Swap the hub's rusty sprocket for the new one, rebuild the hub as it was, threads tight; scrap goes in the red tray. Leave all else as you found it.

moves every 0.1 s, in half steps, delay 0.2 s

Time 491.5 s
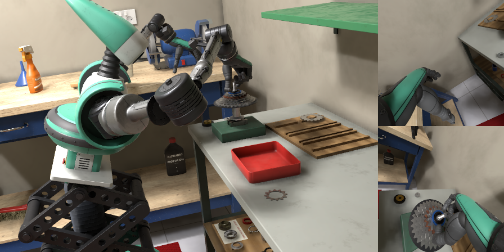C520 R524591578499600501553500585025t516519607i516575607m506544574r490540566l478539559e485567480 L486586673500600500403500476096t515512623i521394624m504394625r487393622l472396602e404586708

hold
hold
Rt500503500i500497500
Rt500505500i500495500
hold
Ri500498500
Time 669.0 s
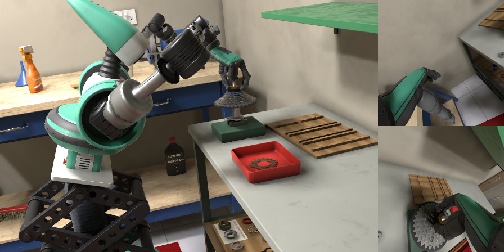C520 R524587580502600499586498449031t514525624i526567625m507576626r490542556l478542551e490546507 L486587674500600500403500476096t515512623i521394624m504394625r487393622l472396602e404587708

R495504492498502503500t496499499i500502500m500504500
Rt497499500i500502500m500504500
Rt500494501i499508500m499505500r500500503l500499503
Rt503493501i497509500m499502500r500499504
Rt505495501i496506500m498499500r500497505l501498506
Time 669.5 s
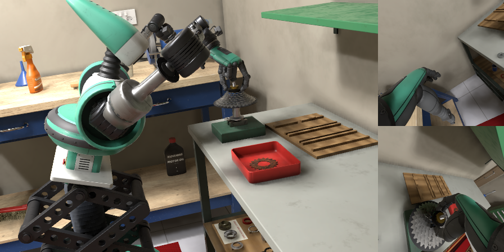C520 R524588578501600499584498445041t509520623i528572625m508581626r490542556l478542551e490545508 L486586673500600500403500476096t515512623i521394624m504394625r487393622l472396602e404587708

Rt504499500i497501500m499497500r500499506l500499503
Ri499499500m499496500l500500503
Rr500501503l500500502
R500502500t501501500r500500502
hold
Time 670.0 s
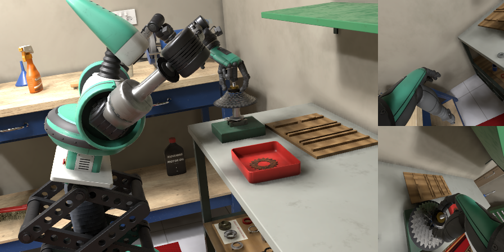C520 R523588578501600498584499445048t514515624i524578625m506579626r490541564l478540557e490545509 L486586673500600500403500476096t515512623i521394624m504394625r487393622l472396602e404587708

Rl501500501
R500490500
R498470499
R497454505500496500500m500499499l500499501
R495452516500490500500t501509499i499495499m500495498r500500499l500499500
R493464531500480500500t500502500i500498500m500497500r500500501l500499501
R491486546502470501500t501507500i500496500m500497500r499500500
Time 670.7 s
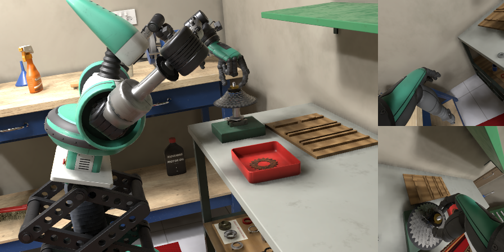C520 R523582579501600498584499446047t515516624i524578625m506578626r490540566l479540559e489544509 L486586673500600500403500476096t515512623i521394624m504394625r487393622l472396602e404587708

R490502557502462501500t501518496i499491499m500491498r500500498l500501498e502496520
R490508559502460501500t500503500i500498500m500498500r499500500l500501500e504498521
R490506559501460498500t499494501i500502501m500502501r500500501e505500519
R489508558501460498500t499488502i501505501e507504520
R490512557502460501500
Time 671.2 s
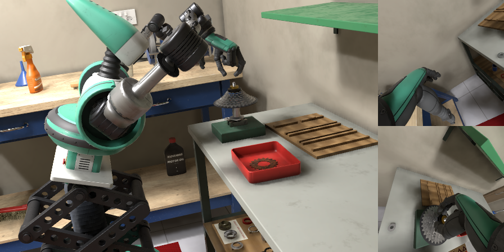C520 R521578590500600499595500470023t516531622i523569624m506569624r490540564l479539558e490542514 L486586673500600500403500476096t515512623i521394624m504394625r487393622l472396602e404587708

R492514553502460501500l500499500
R493518547502462501500
R492524542503462499500
R493538540503466499500
R492560542502476501500e515520518
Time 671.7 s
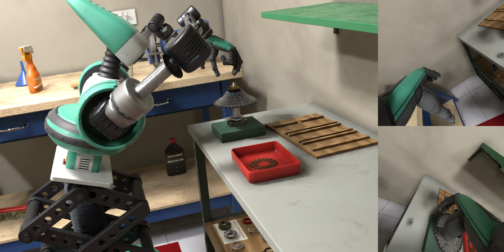C520 R519581605500600499600500505040t515519624i524574625m506574625r490540566l478539560e492545519 L486586673500600500403500476096t515512623i521394624m504394625r487393622l472396602e404587708

R493586535500488500500e516522521
R496606523e518528513
R499614509e519534507
R499614502e520538505
R500600500e518536506
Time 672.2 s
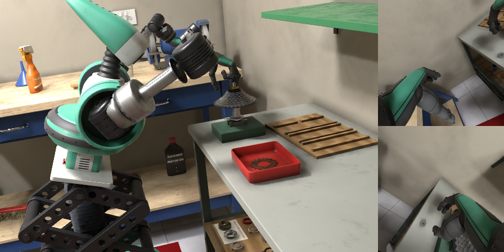C520 R518598614500600500597500523040t515519624i524574625m506574625r490540566l478539560e497551522 L486587673500600500403500476096t515512623i521394624m504394625r487393622l472396602e404587708

R500578500e512526503
R498552499
R499522497
hold
R500500500
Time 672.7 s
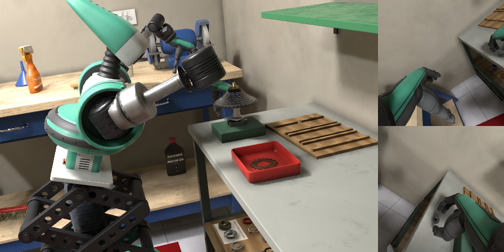C520 R518620614500600500597500523040t515519624i524574625m506574625r490540566l478539560e501559524 L486586673500600500403500476096t515512623i521394624m504394625r487393622l472396602e404587708

hold
R500506500
R500514500
R500520500
R500520500
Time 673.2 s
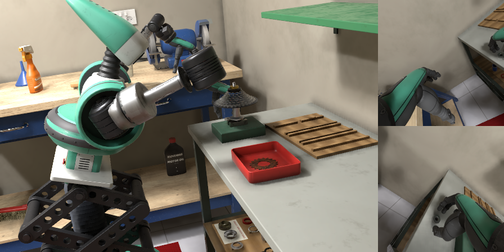C520 R518621614500600500597500523040t515519624i524574625m506574625r490540566l478539560e501559524 L486586673500600500403500476096t515512623i521394624m504394625r487393622l472396602e404586708

R500516500
hold
hold
Rt500503500i500497500m500497500
Rt500505500i500495500m500495500
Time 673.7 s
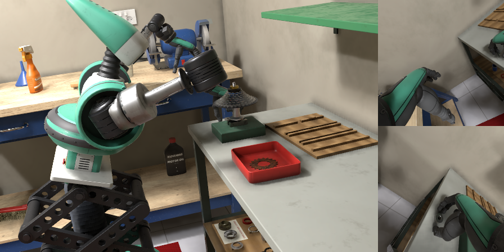C520 R518624614500600500597500523040t515519624i524574625m506574625r490540566l478539560e501561524 L486586673500600500403500476096t515512623i521394624m504394625r487393622l472396602e404587708

Ri500495500m500495500
Rt500504500i500494500m500495500
Rt500504500i500494500m500495500
Rt500504500i500494500m500495500
Rt500504500i500494500m500495500
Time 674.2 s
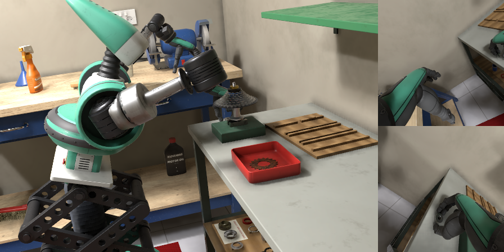C520 R518624614500600500597500523028t515524624i524568626m506568625r490540566l478539560e501561524 L486586673500600500403500476096t515512623i521394624m504394625r487393622l472396602e404587708

Rt500504500i500494500m500495500
Rt500504500i500494500m500495500
Rt500501499i499498499m500499499
Rt501510497i499496498m500496498r500500499l501501499
Rt502518494i498493497m499493496r500500497l501501497
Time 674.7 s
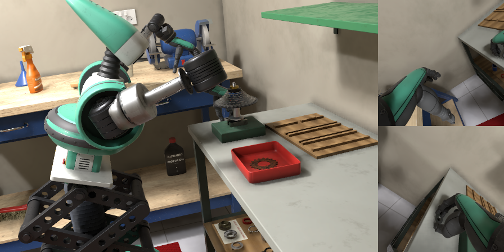C520 R518624614500600500597500523019t515527625i524560626m506562626r490540566l478539560e501561524 L486586673500600500403500476096t515512623i521394624m504394625r487393622l472396602e404587708

Rt502523493i498490497m499491496
R500500500t502521494m499490496r500500497
R500496500r500500497l501500498
R500492500i498489496l501500498
R500492500t501519494r500500497l500500498
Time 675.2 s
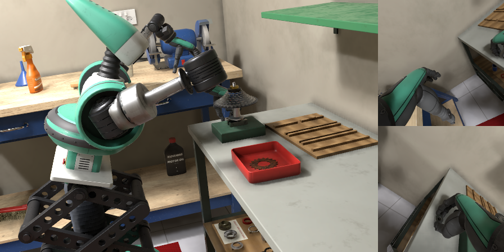C520 R518624614500600500597500523016t515530624i523560626m506562625r490540563l479540557e501561524 L486586673500600500403500476096t515512623i521394624m504394625r487393622l472396602e404587708

R500494500r500500497l500500498
hold
Rr500501497l500501498
hold
R498498499
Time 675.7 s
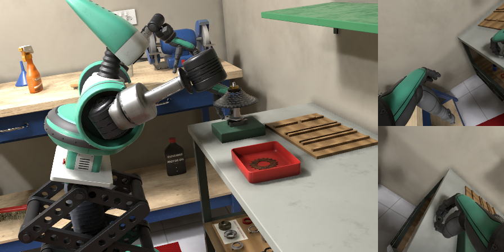C520 R518623614500600500597500523016t515530624i523560625m505562625r490540559l479540553e501561524 L486586673500600500403500476096t515512623i521394624m504394625r487393622l472396602e404587708

R498482499r500501499l500501499
R498462499
R500434500e487470495
R500414500r499501499e482462494
R499396502e480458495
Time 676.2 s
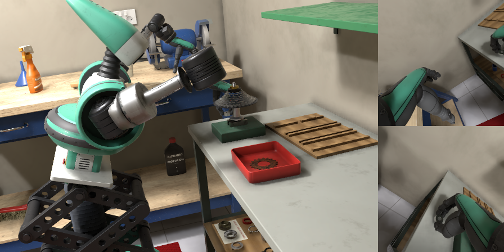C520 R518617614500600500597500523016t515530624i523560625m505562625r490541557l478541552e501559523 L486586673500600500403500476096t515512623i521394624m504394625r487393622l472396602e404587708

R498392499e479460497
R500390493e478462494
R500396484499498502500e480468491
R506412471499490502500e484478472
R507436460500482500500
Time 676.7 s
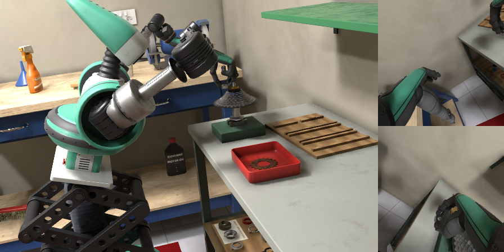C520 R518590613500600500597500523016t515530624i523560625m505562625r490542556l478542551e496550522 L486587673500600500403500476096t515512623i521394624m504394625r487393622l472396602e404587708

R508460456500472500500
R508474456500466500500
R510486452500462500500t500519494r500501499l500500499
R509492450500460500500
R510496443500460500500
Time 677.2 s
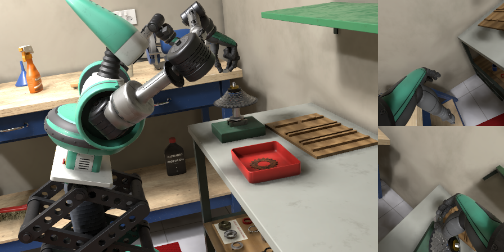C520 R520577603500600500590500543016t515530624i523560625m505562625r490542556l478542551e494549511 L486587673500600500403500476096t515512623i521394624m504394625r487393622l472396602e404586708

R510498441499462502500e490530438
R511498439499462502500e486530438
R510498441500462500500
R510502441500462500500
R509506445498464499500
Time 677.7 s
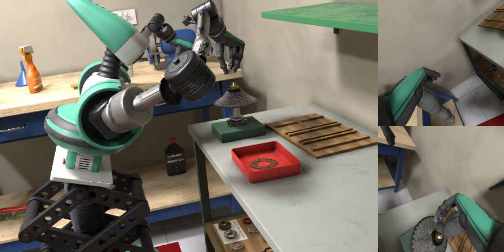C520 R522575589499600500570501571016t513530624i523560625m505562625r490543555l478542551e492557495 L486586673500600500403500476096t515512623i521394624m504394625r487393622l472396602e404586708

R506518462497474501500
R502528480499488502500
R501524494
hold
hold
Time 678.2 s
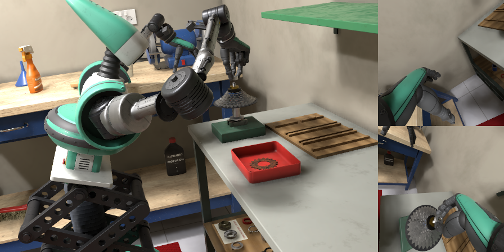C520 R524579579499600499553501585016t513530624i523560625m505562625r490543555l478542551e489565485 L486586673500600500403500476096t515512623i521394624m504394625r487393622l472396602e404587708

Rt503520494i499490497
hold
R497502498
R497504498499500497500
R497504498
R498504499
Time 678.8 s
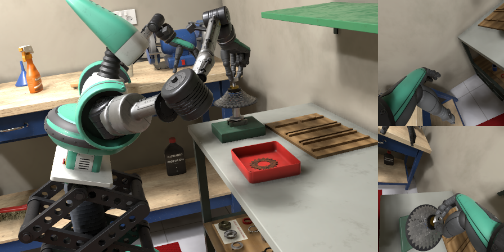C520 R524579579499600499553501585016t514530624i524560626m505562625r490543555l478542551e489566485 L486586673500600500403500476096t515512623i521394624m504394625r487393622l472396602e404587708

R500506500
R500508500
R500508500
R498508499
hold
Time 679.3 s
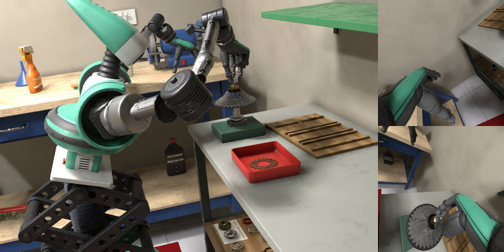C520 R523580579500600499553501585016t514530624i524560626m505562625r490543555l478542551e489566484 L486586673500600500403500476096t515512623i521394624m504394625r487393622l472396602e404587708

R500504500
hold
R500502500
hold
R500504500
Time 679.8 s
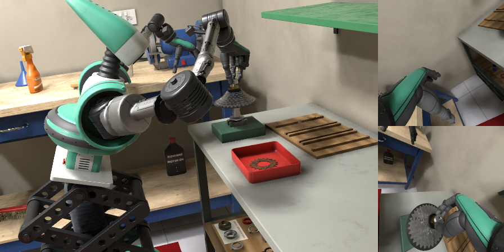C520 R523581578500600499553501585016t514529624i524560626m505562625r490543555l478542551e489567484 L486586673500600500403500476096t515512623i521394624m504394625r487393622l472396602e404587708

R500508500
R500510500
R500508500500506500500
R500504500500546500500e495480504
R502504501500588500500
R502504501500612500500e500444535
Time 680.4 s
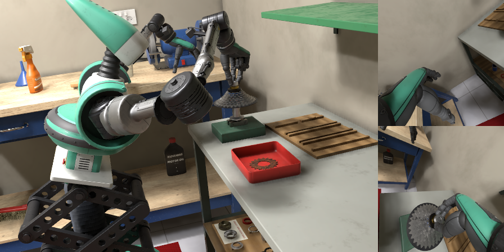C520 R523582578500600499554501584016t514529624i524559625m505562625r490543555l478542551e489567484 L486586673500600500403500476096t515512623i521394624m504394625r487393622l472396602e404587708

R503504499498610499500t502516495i499493497m500493497
R501502498499572497500t501505499i500498499m500497499
R500502500499530497500t500499500i500501500m500501500
R501502498500506500500t501499500i500502500m500501500
Rt501499500i500502500m500502500
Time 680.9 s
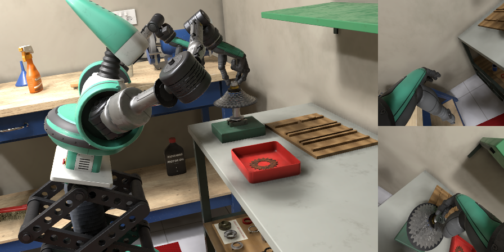C520 R524582578500600499598500521017t513529624i524559625m506562625r490543555l478542551e489557491 L485586673500600500403500476096t515512623i521394624m504394625r487393622l472396602e404587708

Rt501498500i500503500m500502500
Rt500495500i500508500m500505500r500499502l500499501
Rt501493500i499509500m500506500
Rt501497500r500499505l500499504
Rt501500500r500499504l502498505
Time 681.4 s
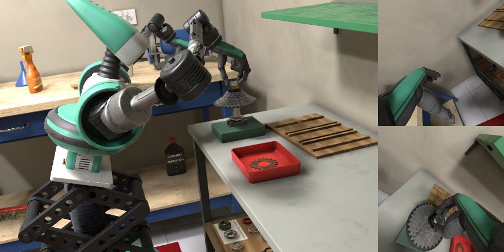C520 R524582578500600499598500518024t514525624i524564625m506566625r490543556l478541551e489556492 L486586673500600500403500476096t515512623i521394624m504394625r487393622l472396602e404587708

R501502503500498500500i500501500r500499506l501499506
R509504517500492500500m501501500r500499505
R517506531500486500500r500499505l500500503
R528506531500484500500r500500502
R536504517500482500500r500500501
